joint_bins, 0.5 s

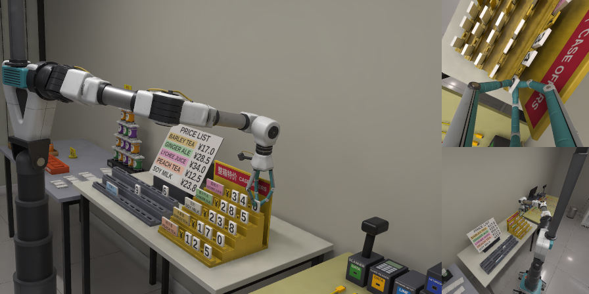R joints 64 78 -73 63 96 -75 -3, 465 -736 184, 10 9 -99, 97 -23 7, 6, tips 0 -15 199, 5 4 199, -6 4 199. Torso joints 523. Base. Camera -898 -1525 774, 79 56 -24, 59 -80 6

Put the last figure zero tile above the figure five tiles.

133 137 132 141 126 120 134 41 128 122 128 138 133 128 119 134 128 128 128 128 128
